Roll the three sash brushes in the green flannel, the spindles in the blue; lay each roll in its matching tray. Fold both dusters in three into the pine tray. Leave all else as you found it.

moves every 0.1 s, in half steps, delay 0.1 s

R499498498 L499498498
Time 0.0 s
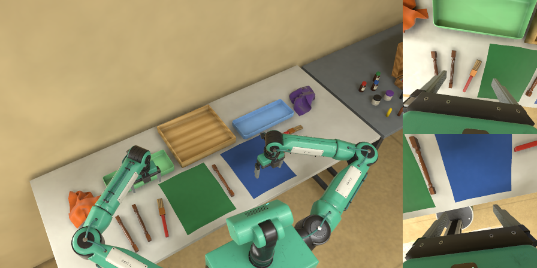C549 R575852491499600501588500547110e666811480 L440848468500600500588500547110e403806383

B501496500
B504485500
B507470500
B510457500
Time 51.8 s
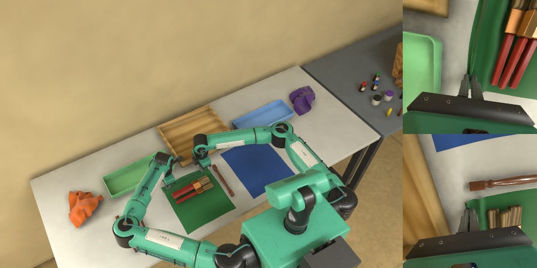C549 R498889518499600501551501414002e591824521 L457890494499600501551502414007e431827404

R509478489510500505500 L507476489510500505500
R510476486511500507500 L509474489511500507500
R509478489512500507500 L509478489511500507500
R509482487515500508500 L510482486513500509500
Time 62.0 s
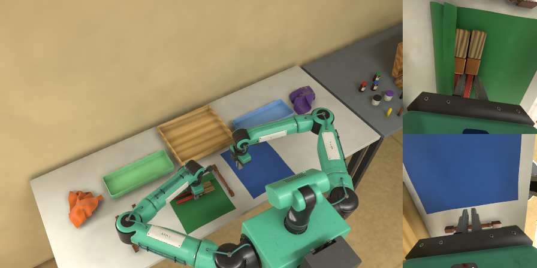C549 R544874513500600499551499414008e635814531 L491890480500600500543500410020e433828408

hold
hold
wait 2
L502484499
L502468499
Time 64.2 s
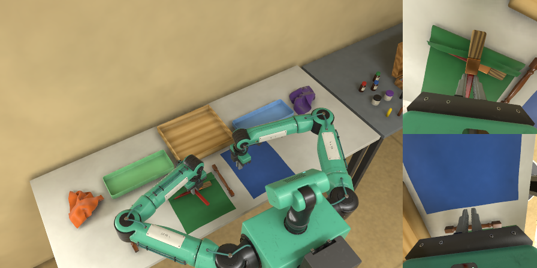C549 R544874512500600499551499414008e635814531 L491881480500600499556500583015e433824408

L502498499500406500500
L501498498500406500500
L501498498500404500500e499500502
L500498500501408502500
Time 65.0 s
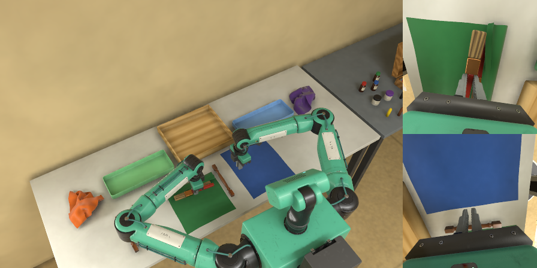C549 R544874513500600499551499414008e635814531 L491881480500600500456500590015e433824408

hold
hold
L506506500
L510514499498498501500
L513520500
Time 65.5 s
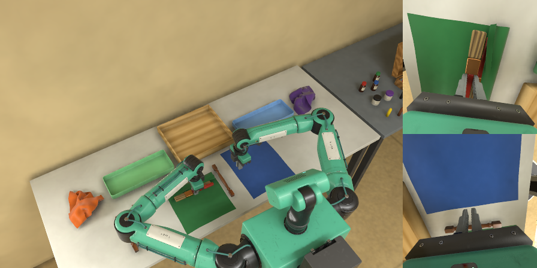C549 R544874513500600499551499414008e635814531 L492882480500600500456500590015e433824409

L513518500
L510510499e502498508
Le501494504
L501498498
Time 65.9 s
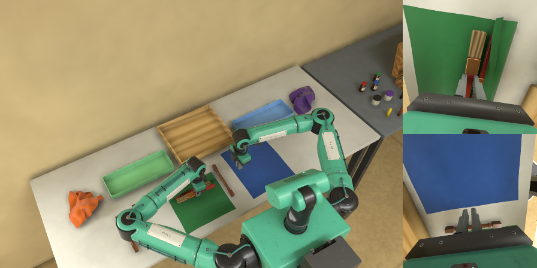C549 R544875513500600499551499414008e635814531 L494885481500600499456501590015e434825410

hold
L501500498
L500508500502500501500
L500518500502502501500
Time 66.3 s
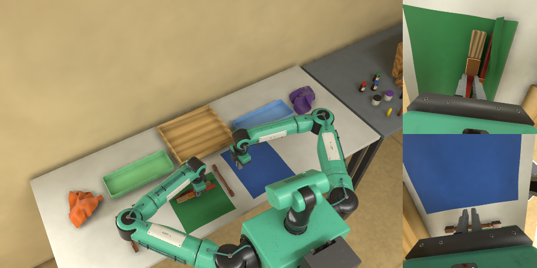C549 R544874513500600499551499414008e635814531 L494885481500600499456500590015e433825410

L500524500
L502524499
L502514499
hold
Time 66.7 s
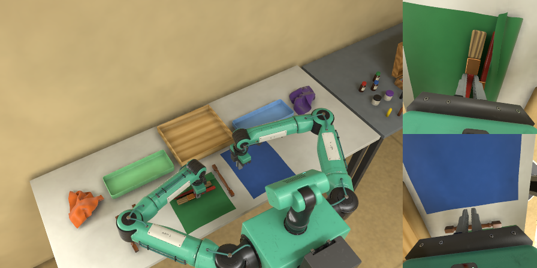C549 R544874513500600499551499414008e635814531 L494890481500600500456500590015e434828410

hold
L501498498
L501498498500500500510
L501498498500500500504
hold
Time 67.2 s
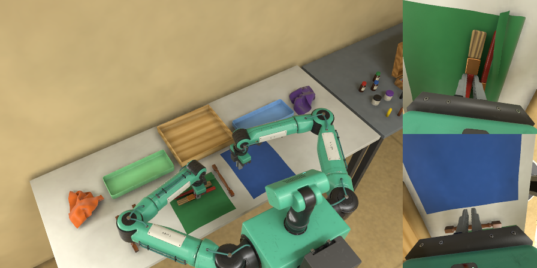C549 R544874513500600499551499414008e635814531 L494890481500600500456500590025e434828410

hold
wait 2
L502488499
L502474499
L502456499
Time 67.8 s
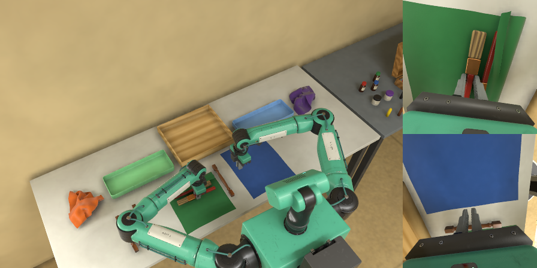C549 R544874513500600499551499414008e635814531 L494889481500600500456500590019e433827410

L501448498500502500500
L501464498500520500500
L502486499500540500500
L502498499500566500500e501496504
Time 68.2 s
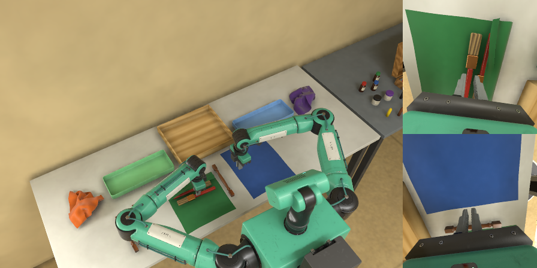C549 R544874512500600499551499414008e635814531 L494881481500600500470500595019e433824410

L502500499500584500500
L501498498501592502500
L501500498501594502500
L502498499498596501500e499498504
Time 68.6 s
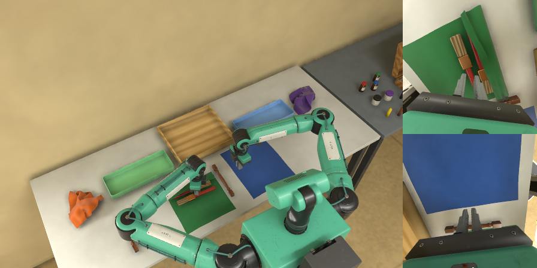C549 R544874513500600499551499414008e635814531 L494881481500600501525499597019e433824410

L502498499498596501500
L502498499500596500500
L501498498500594500500e499500502
L499498498501594502500
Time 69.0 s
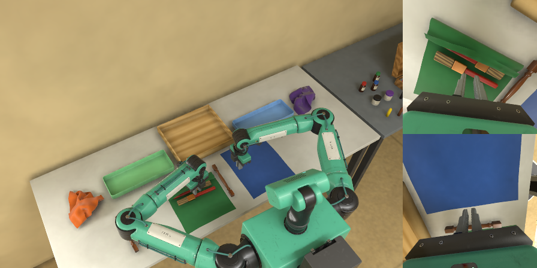C549 R544874513500600499551499414008e635814531 L494881481500600500582500558019e433823410

L502498499501596502500
L501500498498596501500e499500504
L502498499498590501500
L502498499500556500500
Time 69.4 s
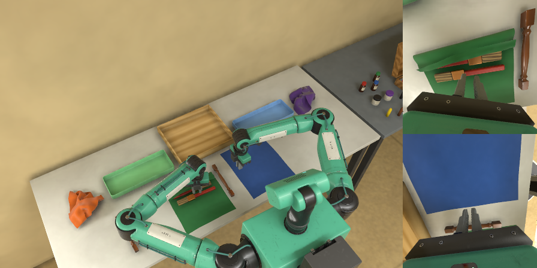C549 R544874513500600499551499414008e635814531 L494881481500600500599500485019e433823410

hold
hold
L501498498501500502500
hold
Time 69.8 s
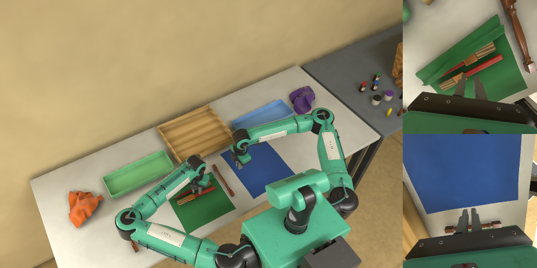C549 R544874513500600499551499414008e635814531 L494881481500600500597500476019e433823410

L502498499500500500500
R499498498 L500498500
R491500497 L496498499500506500500
R479500494502500499503 L489496499500514500496
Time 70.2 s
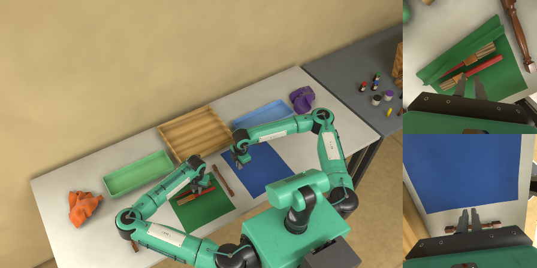C549 R544874512500600499551499414008e634814531 L494881481500600500597500475019e433823410

R464502492502500499503 L483496499500524500500
R455504489500500500496 L477496499500530500493
R450506486 L475496499500534500500
R450506486502500499496 L475496499500534500500
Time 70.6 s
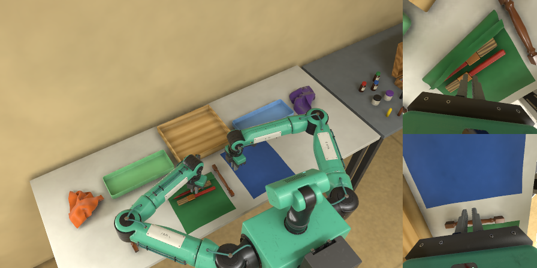C549 R534876510501600499551499414005e625815531 L489881481500600500589500455011e432823407

R448506489 L475496499500532500500
R448504489501500502495e467506495 L475494499500532500497e496494489
R450504488501500502500e448502489 L475494501500534500500e496492493
R452504487e446502487 L475494501500534500500
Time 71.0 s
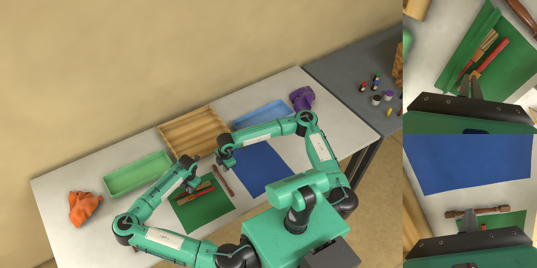C549 R523877508500600500551500414000e613815529 L483880481500600500576500434006e431822404

R450504488e445502485 L475496501500532500500
R451508490 L475498501500532500494
R453514491 L475500501500532500500
R458520492 L473504502501530502500
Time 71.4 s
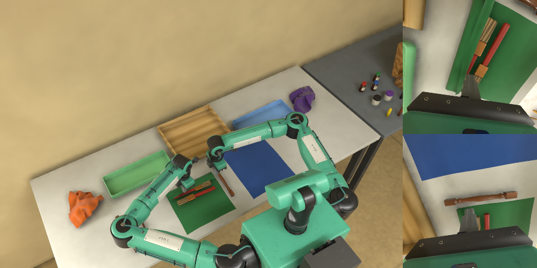C549 R512879506501600500551500414000e602816525 L477880482501600500558499418000e430822401

R469520493 L472514504501518502500
R479516494 L473522506
R491508497 L485516505
hold
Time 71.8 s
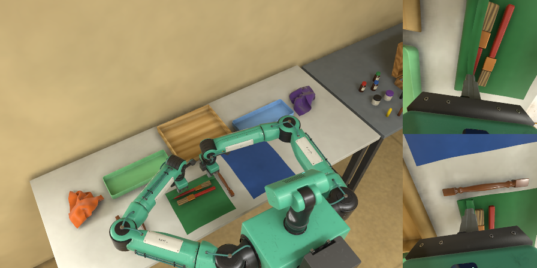C549 R507883505501600500551500414000e597818523 L471884483501600500551500414000e430824399

hold
hold
hold
hold
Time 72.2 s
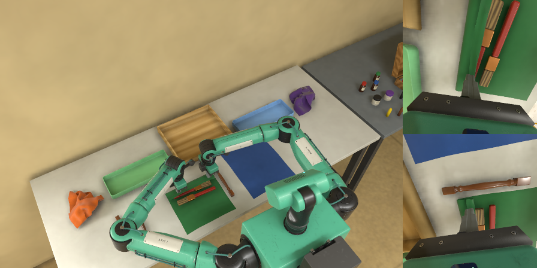C549 R507883505501600500551500414000e597818523 L471884483500600500551500414000e430824399

hold
R502498501
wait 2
R504498499
hold
R501498498 L500498500
L496500501
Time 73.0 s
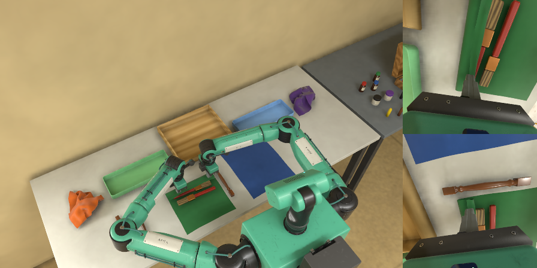C549 R507883505501600500551500414000e597818524 L471884483500600500551500414000e430824399

R497500497 L491500505
R496502495 L488500510
R494502494 L488502510
R496504493 L490508507
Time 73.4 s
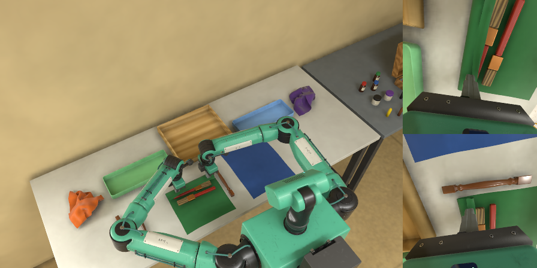C549 R506883504501600500551500414000e596819523 L469884485500600500551500414000e430825400

R496504495 L493510504
R501504498 L499510502
R502502499 L502506501
hold
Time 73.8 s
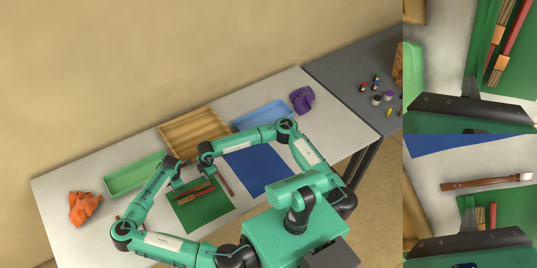C549 R505885504501600500551500414000e595819523 L467887486500600500551500414000e430826400

hold
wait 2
R504500499
hold
R504502499
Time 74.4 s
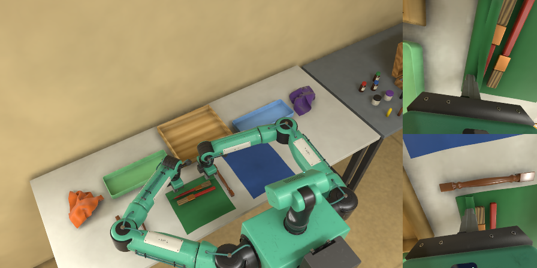C549 R505885504501600500551500414000e595820523 L467887486500600500551500414000e430826400

hold
R502500499
R502500499
hold
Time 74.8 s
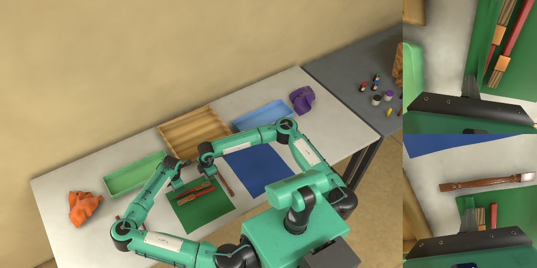C549 R505886504501600500551500414000e595820523 L467887486500600500551500414000e430826400

R502500499
R502500499
R502502499
hold
R504500499
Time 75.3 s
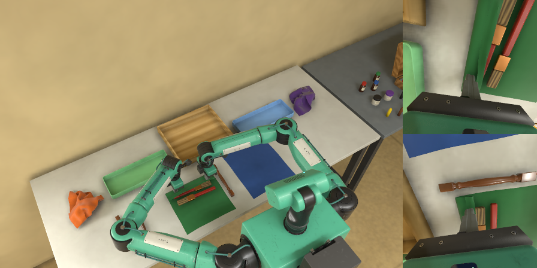C549 R505886504501600500551500414000e595820523 L467887486500600500551500414000e430826400

R504500499
hold
R502502499
R502498499
hold
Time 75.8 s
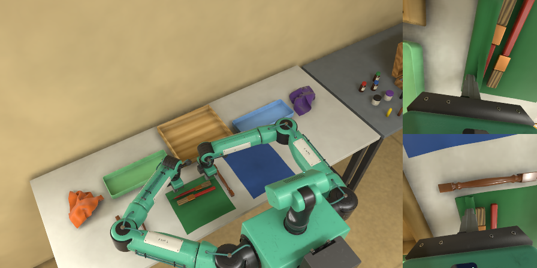C549 R505886504501600500551500414000e595820523 L467887486500600500551500414000e430826400

hold
hold
hold
hold
R505498496 L503498497
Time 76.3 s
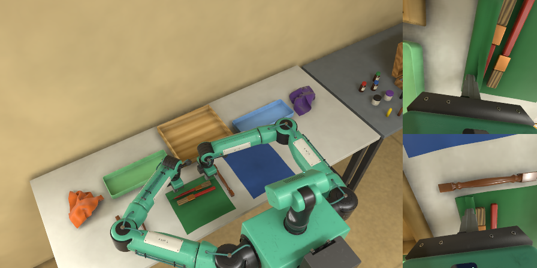C549 R505886504501600500551500414000e595820523 L467887486500600500551500414000e430826400

R506498494 L506498492
R507498489 L509498489
R509498487 L510498486
R510498486 L510498484
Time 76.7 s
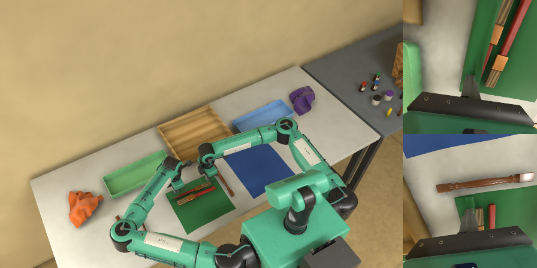C549 R506886502501600500551500414000e596820523 L469887483500600500551500414000e430826399

R510498486 L510498484
R510500484 L510496486
R510500486 L510498486
R510498486 L510498484
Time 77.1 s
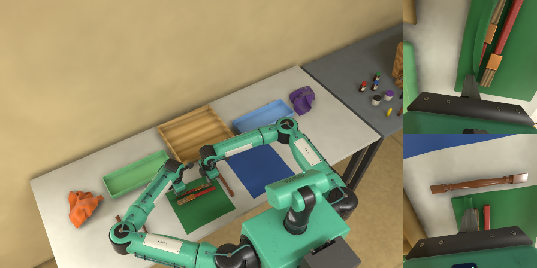C549 R508886499500600500551500414000e596820523 L470887480500600500551500414000e429826397

R510498486 L510498484
R509498487 L510498486
R509500487 L510498486
R510500486 L510498484
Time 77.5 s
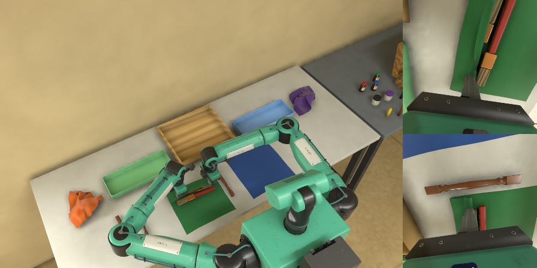C549 R509886496500600500551500414000e597820523 L472887477500600500551500414000e429826395

R510498486 L510498484
R509498489 L509498489
R506500492 L508498491
R505500494
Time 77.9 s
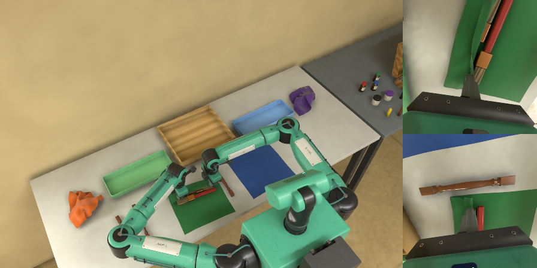C549 R510886494500600500551500414000e598820524 L473887475500600500551500414000e429826394

hold
hold
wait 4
L504496501
hold
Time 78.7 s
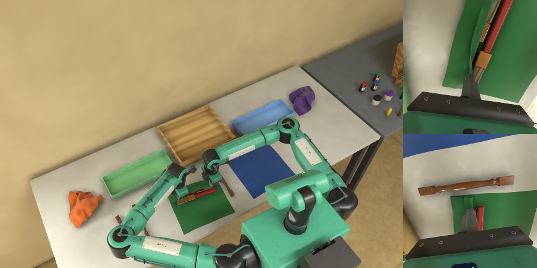C549 R510886494500600500551500414000e597820524 L474887475500600500551500414000e429826394

L502498499
hold
R502496499 L501496498
R503486497 L503484497
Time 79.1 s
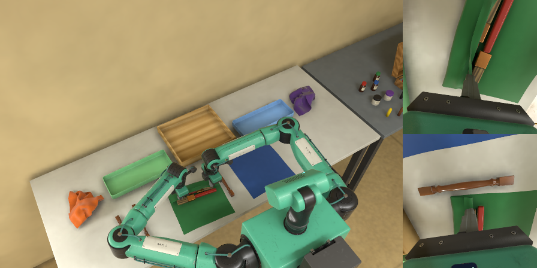C549 R510886494501600500551500414000e597820524 L473887475500600500551500414000e428826394

R506472494500500500510 L506472492500500500510
R515462481500500500507 L511464476500500500507
R523462466500500500509 L516464457500500500510
R530474453 L518474444e493488464
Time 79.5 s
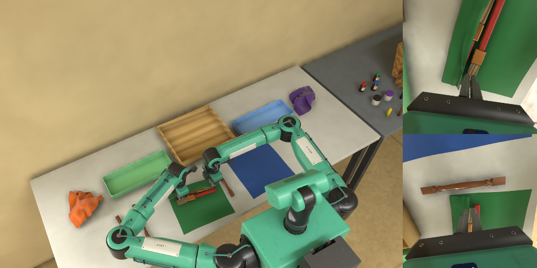C549 R514879489501600500551500414009e599816524 L476880469500600500551500414010e428824390

R532486446500500500510 L521488437500500500505e492492461
R533494444 L522496437e495498457
R535496443500500500506 L522498435500500500506e497500457
R535496443 L522496435
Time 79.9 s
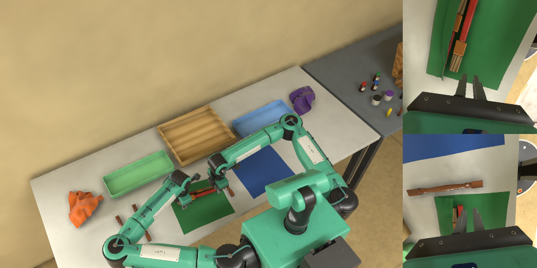C549 R520878477500600501551500414021e600814524 L480879456500600501551500414021e426823380

R535496443500500500503 L521494437498500501503
R528496454 L518494450
R521496466 L514496464
R512498484 L509498481
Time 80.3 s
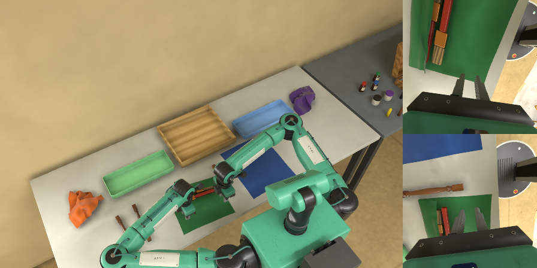C549 R525877469500600501551501414024e599814524 L483878446500600500551500414024e426823373

hold
hold
hold
R488498502500502500497 L503498497
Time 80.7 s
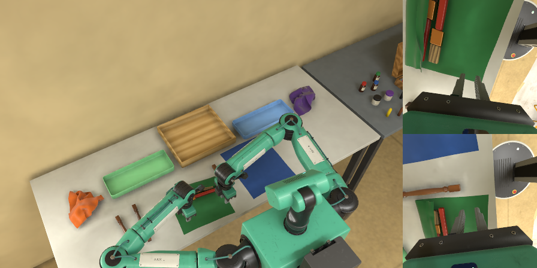C549 R525878469500600501551500414024e599814524 L483878446500600500551500414024e426823372

R471498507500502500493
R450498515500504500500 L504500493
R437498519501506502495 L504500493
R431498521501506502500 L504500493
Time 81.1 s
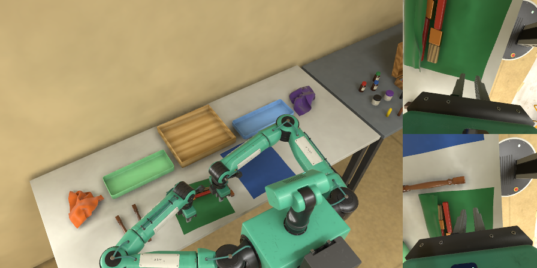C549 R513877472500600500548500412012e593814521 L483879445500600500551500414024e426823371

R429496522501506502496 L504500493
R429496522501506502500 L505500490
R431498521501506502494 L505500490
R429498522501506502500 L503498491
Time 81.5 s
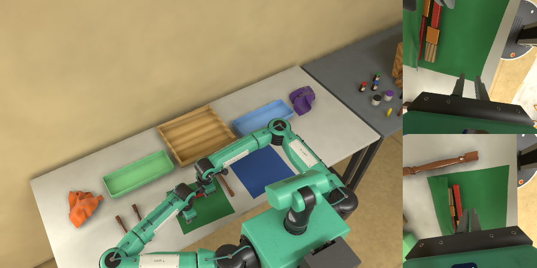C549 R500877476500600500544500410000e583816516 L484879443500600500551500414024e426823370

R429496522 L504498493
R430498517501504502500 L504500493
R429502515 L504500493
R428504511 L505500490
